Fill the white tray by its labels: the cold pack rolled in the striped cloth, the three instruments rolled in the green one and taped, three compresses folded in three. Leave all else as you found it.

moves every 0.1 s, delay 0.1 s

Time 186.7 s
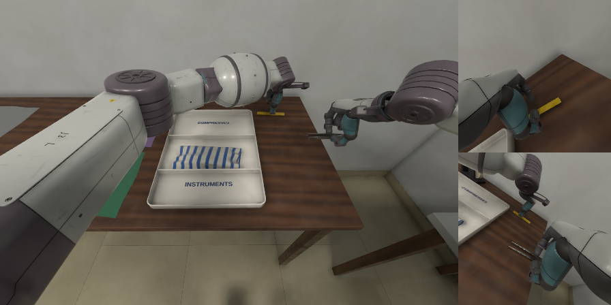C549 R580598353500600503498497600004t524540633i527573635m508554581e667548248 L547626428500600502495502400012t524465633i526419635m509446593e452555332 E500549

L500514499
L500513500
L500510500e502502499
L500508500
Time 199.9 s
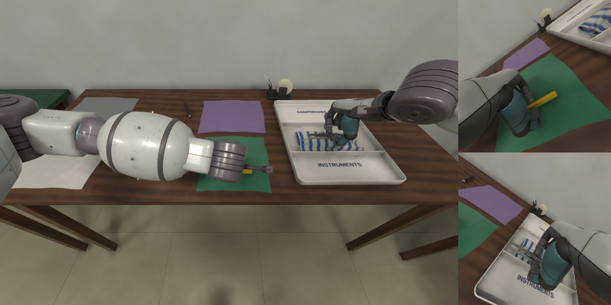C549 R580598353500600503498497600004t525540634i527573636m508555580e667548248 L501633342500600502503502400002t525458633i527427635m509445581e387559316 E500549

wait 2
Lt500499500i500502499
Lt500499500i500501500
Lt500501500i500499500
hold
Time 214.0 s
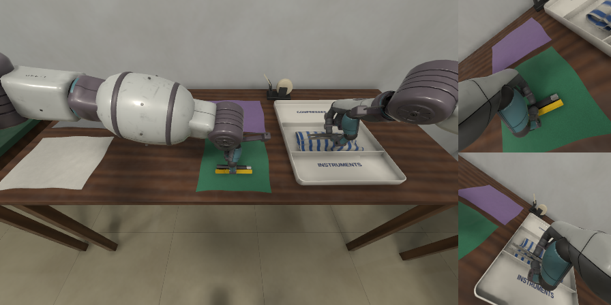C549 R580598353500600503498497600004t524540633i527573636m508555580e667548248 L501631345502597474507474404001t525458633i527429636m509444581e390540319 E500549

Lt500502500i500498500
hold
Lt500506500i500496499
Lt500503500i499495499m500501504
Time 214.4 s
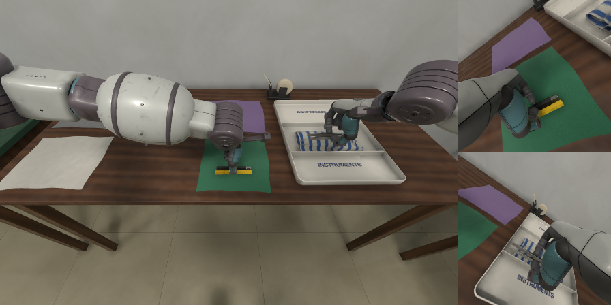C549 R580598353500600503498497600004t524540633i527573636m508555580e667548248 L501631345502597474507474404004t524460633i527427636m509444581e390540319 E500549

Lt500501500m500500507
Lm500500507
Lt500502500i500496500m500500507
Lt500503500i500496500m500501505
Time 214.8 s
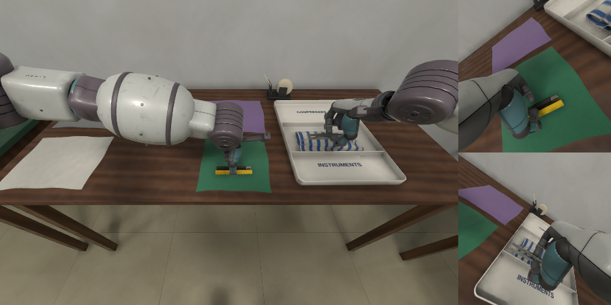C549 R580598353500600503498497600004t524540633i527573636m508555580e667548248 L501631345502597474507474404008t524462633i526422635m509445588e390540319 E500549

Lt500503500
Lm500500502
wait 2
R497500500 L500493501e500494500
R494500499 L500485501e501488500
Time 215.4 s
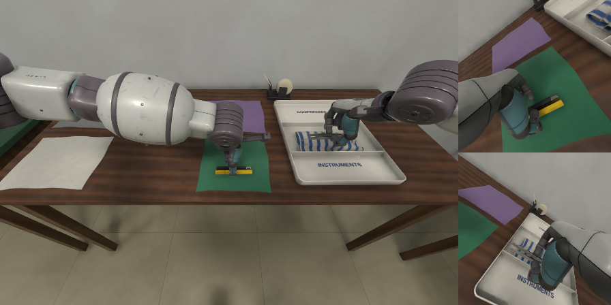C549 R580598353500600503498497600004t524540633i527573636m508555580e667548248 L501631345502597474507474404013t524465633i526419635m509445593e390540319 E500549

R488500498 L500477502501500500500e499486499
R484500498 L498475502502502500500e495485497
R477501497 L489476502505504500500e484486491
R472503497 L478479502507505500500e474486485
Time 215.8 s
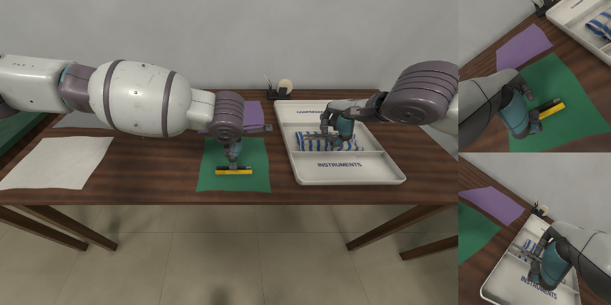C549 R575598352500600503498497600004t524540633i527573636m508555580e665549251 L501623346502597476506475403013t524465633i526419635m509445593e389535319 E500549

R466505496 L467482502508506499500e463489477
R463507496 L458484502508507499500e454492469
R462507497 L453485502509507500500e450494463
R461509496 L452488501508507500500e450497459
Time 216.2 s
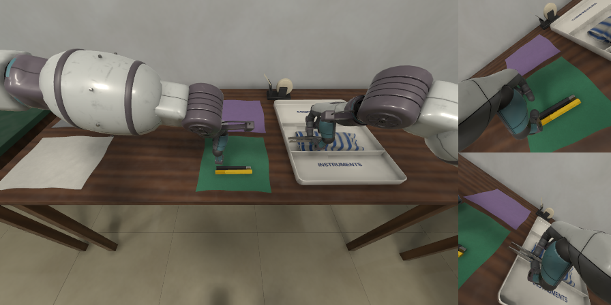C549 R562599351500600503498497600004t524540633i527573636m508555580e661552261 L488614347501599486498486401013t524465633i526419635m509445593e375530309 E500549

R462509496 L455489501508507500500e454499458
R462512495 L459491500507506500500e459501459
R463510496 L466491501505504500500e468499465
R463511496 L471492502502503500500e475499470
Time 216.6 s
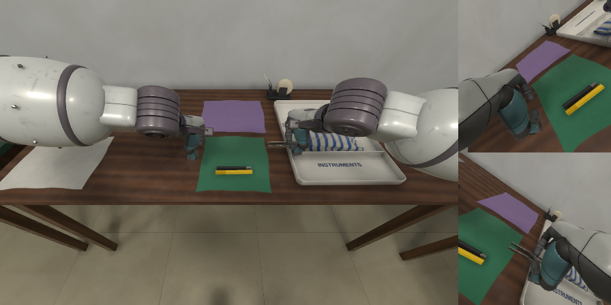C549 R549603350500600503498497600004t524540633i527573636m508555580e654558275 L472611348500600497489497401013t524465633i526419635m509445593e357530293 E500549

R464513496 L473493502500502500500e478497473
R464514496500501500500 L474492502500502500500
R464516495 L475493501
R464513496e470514527 L476491502500502500500
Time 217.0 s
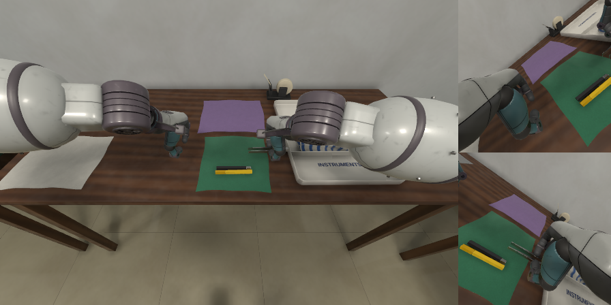C549 R533608348500600503498497600004t524540633i527573636m508555580e643565287 L459607349500600500485500401013t524465633i526419635m509445593e347529281 E500549

R463517495500501500500e468514527 L477495501
R463518495 L479496501500502500500
R465519495 L481498501
R469516496 L484497501500501500500
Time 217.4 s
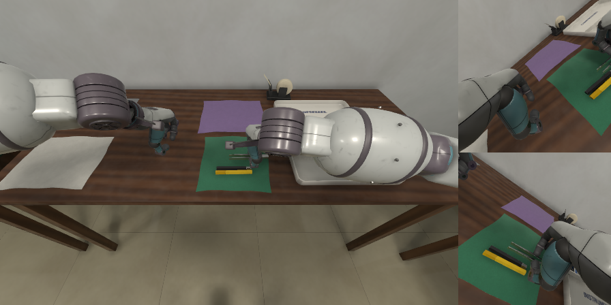C549 R516616346500600502500498600004t524540633i527573636m508555580e630572298 L449604349500600500482500402013t524465633i526419635m509445593e341529271 E500549

R476513497500501500500 L488498500500501500500
R483510498e482506511 L492499500
R491505499e491502506 L497499500500501500500
hold
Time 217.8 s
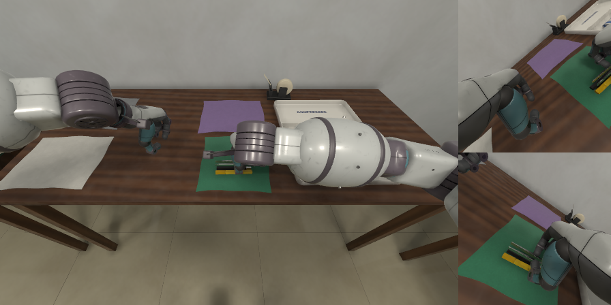C549 R506622344500600502501498600004t524540633i527573636m508555580e620578304 L443603349500600500480500402013t524465633i526419635m509445593e339530265 E500549

hold
L500500500
hold
R500502500
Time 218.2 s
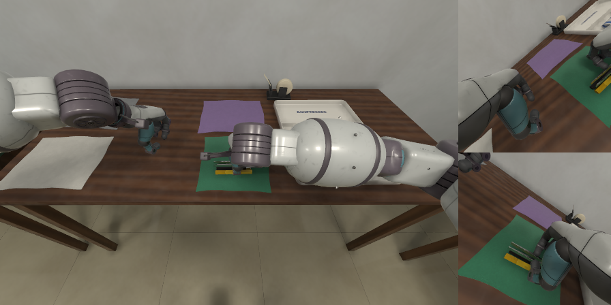C549 R505622344500600503501497600004t524540633i527573636m508555580e619578305 L443603349500600500480500402013t524465633i526419635m509445593e338530265 E500549

R501504500
R502508500
R502510499
R501511499
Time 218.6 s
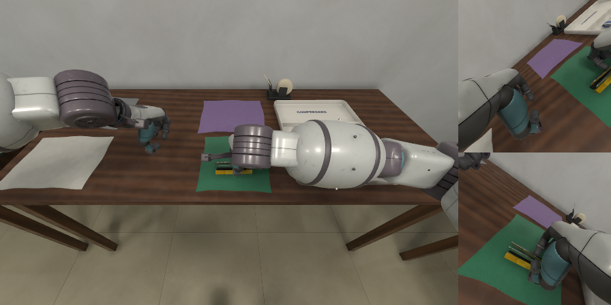C549 R505623344500600502501498600004t524540633i527573636m508555580e620579304 L443603349500600500480500402013t524465633i526419635m509445593e338530265 E500549

R501510500
R501509500
R501507500
hold
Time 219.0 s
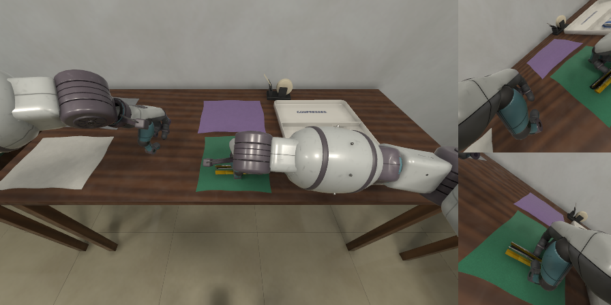C549 R506627344500600502501498600004t524540633i527573636m508555580e620581303 L443603349500600500480500402013t524465633i526419635m509445593e338530265 E500549

hold
hold
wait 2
Rt500502500i500498499
Rt500501500i500499500
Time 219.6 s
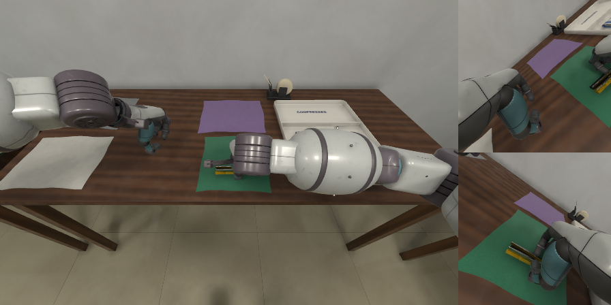C549 R506629344500600502501498600004t524540633i527573636m508555580e621582302 L443603349500600500480500402013t524465633i526419635m509445593e338530265 E500549

Rt500499500i500501500
hold
Rt500499499i500501499
Rt500499500i500501500
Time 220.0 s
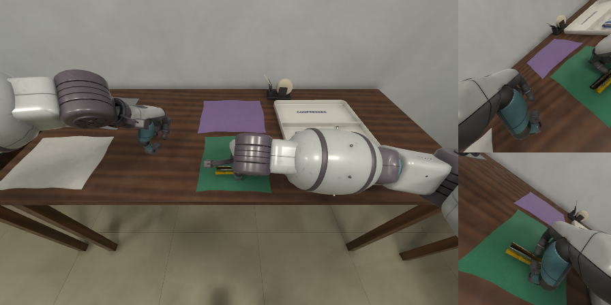C549 R506629344500600503501497600006t524538634i527574636m508555580e621582302 L443603349500600500480500402013t524465633i526419635m509445593e338530265 E500549

Rt501497500i500503500
hold
Rt500499500i499503500m500499505
Rt499502500m500500507
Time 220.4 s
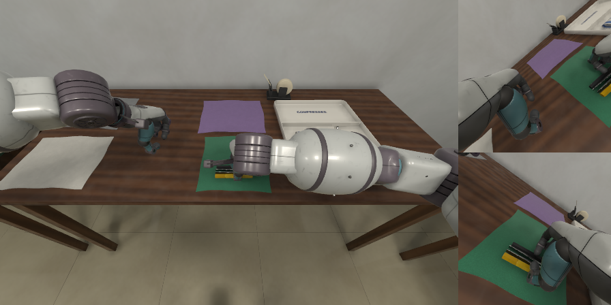C549 R506629344500600503501497600009t525536634i527576636m508555580e621582302 L443603349500600500480500402013t524465633i526419635m509445593e338530265 E500549

Rt499499500i499504500m500500507
Rt500497500i500505500m500500507
Rm500499505
Rm500500504
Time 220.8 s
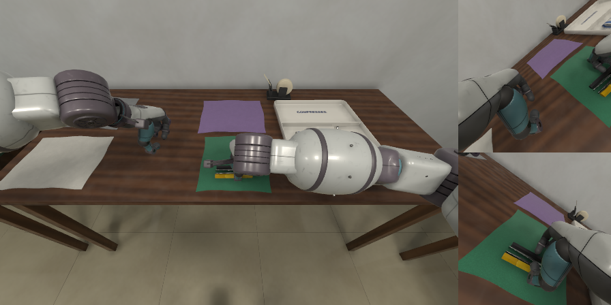C549 R506629344500600503501497600012t524536634i526581636m508555589e621582302 L443603349500600500480500402013t524465633i526419635m509445593e338530265 E500549

Rm500500502
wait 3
R500496500 L506500500
R500492500 L514501499
R501486500e501491504 L524501499e512495522
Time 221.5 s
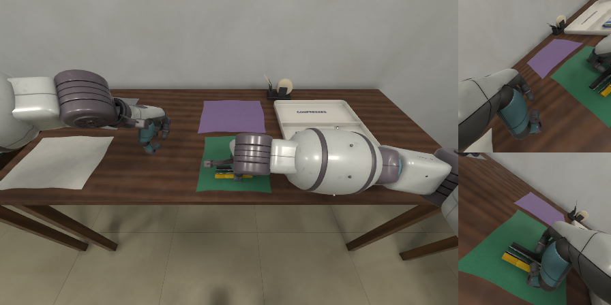C549 R506628344500600502501498600014t524534634i526583636m508554593e621582302 L444603349500600500480500402013t524465633i526419635m509445593e339530266 E500549

R502483500e502488504 L531502499e517494528
R505479501499497500500 L535502499499500500500e521495533
R508477502497494500500 L536503499498500500500e523494533
R516477504496491500500 L537504499497500500500
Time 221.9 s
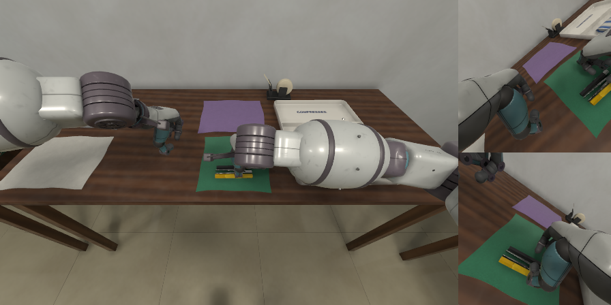C549 R507621344500600502499498600014t524534634i526583636m508554593e622577304 L455604349500600500480500402013t524465633i526419635m509445593e345528277 E500549

R524477506496490500500 L536505498497500500500
R531478508496490501500 L535505497497500500500
R533479509496491501500 L531504498497500500500e524496528
R529483508497493500500 L524503499
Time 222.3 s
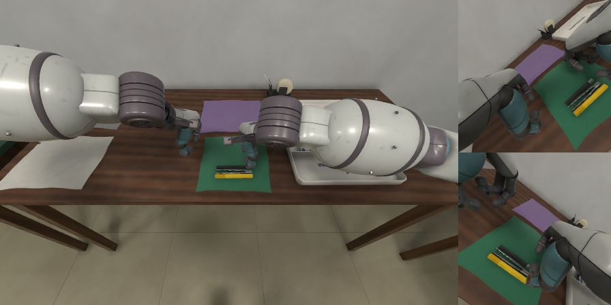C549 R515612346500600497486503599014t524534634i526583636m508554593e632569298 L470606348500600495480495402013t524465633i526419635m509445593e355527290 E500549

R522488505497495500500 L516503499499500500500
R512495503 L507502499
hold
L500500500
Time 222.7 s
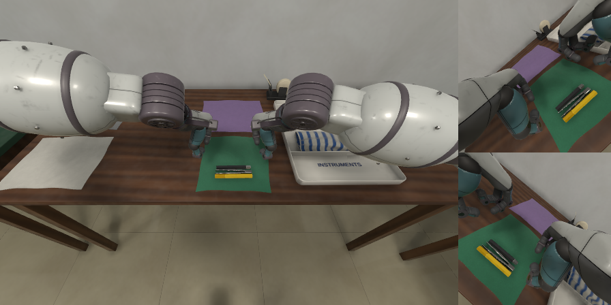C549 R524607348500600493479507597014t524534634i526583636m508554593e640564291 L477607348499600493480493402013t524465633i526419635m509445593e361526297 E500549

hold
hold
R500500500 Lt500504505i499494507m500500505
Lt500516516i499480517m499496525
Lt500531520i501463519m497470551
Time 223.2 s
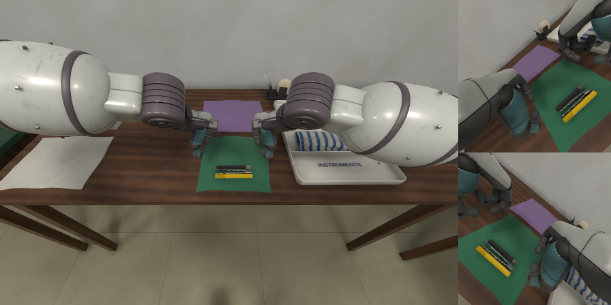C549 R525607348500600493479507597014t524534634i526583636m508554593e640564291 L478607348500600493480493402014t524466634i526417637m509445594e361526297 E500549

Lt500537514i503464511m497442553
Lt500529505i505473501m498431535
Lt497518499m500452511
Lt497510498m500476501
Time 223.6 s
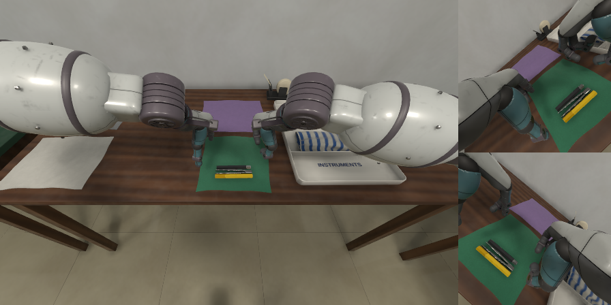C549 R525607348500600493479507597014t524534634i526583636m508554593e640564291 L478607348500600493480493402100t524504654i528375655m505394654e361526297 E500549

hold
hold
hold
Rt500497504i499505506m500500505
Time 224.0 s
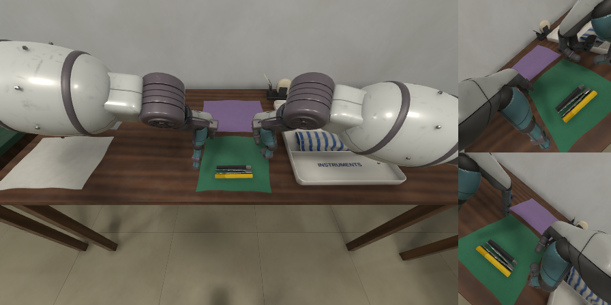C549 R525607348500600493479507597014t524534634i526583636m508554593e640564291 L478607348500600493480493402119t522514652i530372654m505370655e361526297 E500549

Rt500485515i499519517m499504525
Rt499468519i501536518m498529550
Rt500463515i503536511m498566554
Rt498470505i505526501m499563535
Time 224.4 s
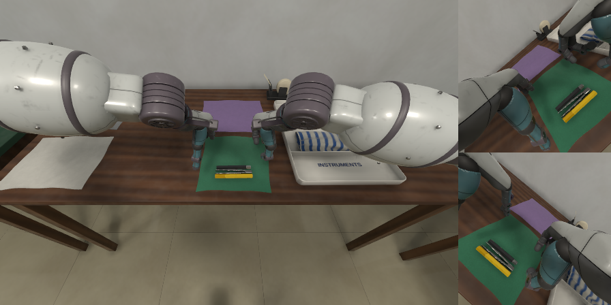C549 R525607348500600493479507597042t524519648i525603653m507559620e640564291 L478607348500600493480493402119t521514652i530372654m505370655e361526297 E500549

Rt498484499m500543511
Rt498492498i502504499m500521500
hold
hold
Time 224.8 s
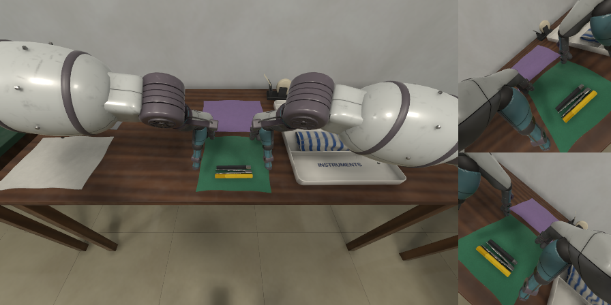C549 R525607348500600493479507597114t522490653i529627654m506622655e640564291 L478607348500600493480493402119t521514652i530372654m505370655e361526297 E500549

hold
hold
B494499500
B480497500
